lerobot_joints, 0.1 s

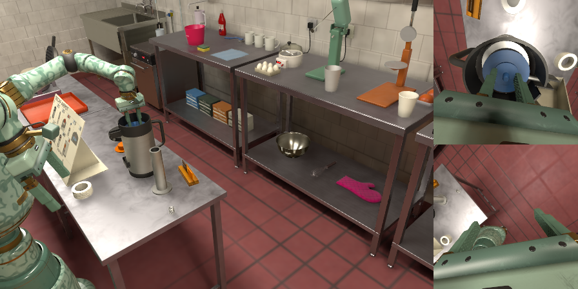R joints 115 57 -79 94 -127 122 -17, 513 -318 458, 32 9 -94, 24 -97 -1, 110. L joints 116 66 -116 98 -113 98 -58, 465 397 245, 1 0 -100, -85 -53 -1, 35. Torso joints 369. Base. Camera 927 -918 925, -8 85 -52, 100 5 -6
{"right_j1.pos": 115.3, "right_j2.pos": 56.5, "right_j3.pos": -78.8, "right_j4.pos": 94.0, "right_j5.pos": -126.6, "right_j6.pos": 122.3, "right_j7.pos": -16.5, "right_grip.pos": 100, "left_j1.pos": 116.2, "left_j2.pos": 65.8, "left_j3.pos": -116.1, "left_j4.pos": 98.4, "left_j5.pos": -112.8, "left_j6.pos": 97.6, "left_j7.pos": -57.6, "left_grip.pos": 32, "t1.pos": 368.8, "forward.pos": 0.0, "left.pos": 0.0, "turn_left.pos": 0.0}

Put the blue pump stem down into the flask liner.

{"right_j1.pos": 115.3, "right_j2.pos": 56.5, "right_j3.pos": -78.8, "right_j4.pos": 94.1, "right_j5.pos": -126.6, "right_j6.pos": 122.3, "right_j7.pos": -16.5, "right_grip.pos": 100, "left_j1.pos": 116.9, "left_j2.pos": 65.9, "left_j3.pos": -116.0, "left_j4.pos": 98.5, "left_j5.pos": -112.8, "left_j6.pos": 98.5, "left_j7.pos": -58.0, "left_grip.pos": 32, "t1.pos": 368.8, "forward.pos": 0.2, "left.pos": 0.0, "turn_left.pos": 0.0}
